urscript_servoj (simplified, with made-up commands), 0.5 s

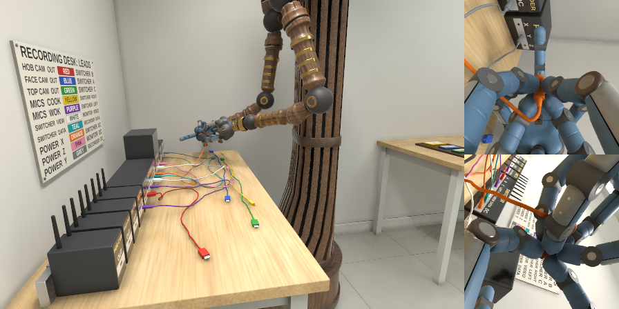R joints -37 2 48 68 89 -100 -99, 502 -23 163, 1 100 7, 21 -7 98, 7, tips 0 -11 163, 115 0 177, 0 16 162, -115 0 177. L joints -40 -27 -6 106 -86 -29 -46, 481 -25 173, 93 -29 -23, 37 63 69, 9, tips 0 13 178, 17 0 176, 0 -15 176, -12 0 174. Torso joints 600. Base. Camera 219 1488 436, 7 -97 -25, -100 -7 -3
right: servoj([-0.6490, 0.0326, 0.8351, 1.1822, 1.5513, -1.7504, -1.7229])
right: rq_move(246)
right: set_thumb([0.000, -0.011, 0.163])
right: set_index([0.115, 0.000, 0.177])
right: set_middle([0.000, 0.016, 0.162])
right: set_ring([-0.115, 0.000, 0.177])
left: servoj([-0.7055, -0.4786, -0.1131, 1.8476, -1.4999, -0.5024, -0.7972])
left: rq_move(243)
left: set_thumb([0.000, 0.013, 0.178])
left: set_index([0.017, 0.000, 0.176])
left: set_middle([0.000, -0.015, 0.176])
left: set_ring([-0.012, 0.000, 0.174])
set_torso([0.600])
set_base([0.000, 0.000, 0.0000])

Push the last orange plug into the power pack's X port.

right: servoj([-0.6500, 0.0325, 0.8342, 1.1829, 1.5515, -1.7491, -1.7223])
right: rq_move(212)
right: set_thumb([0.000, -0.024, 0.162])
right: set_index([0.140, 0.000, 0.162])
right: set_middle([0.000, 0.031, 0.163])
right: set_ring([-0.136, 0.000, 0.165])
left: servoj([-0.7055, -0.4789, -0.1131, 1.8483, -1.4977, -0.5009, -0.7989])
left: rq_move(255)
left: set_thumb([0.000, 0.008, 0.175])
left: set_index([0.013, 0.001, 0.174])
left: set_middle([0.001, -0.012, 0.175])
left: set_ring([-0.013, 0.001, 0.175])
set_base([0.000, 0.000, 0.0001])
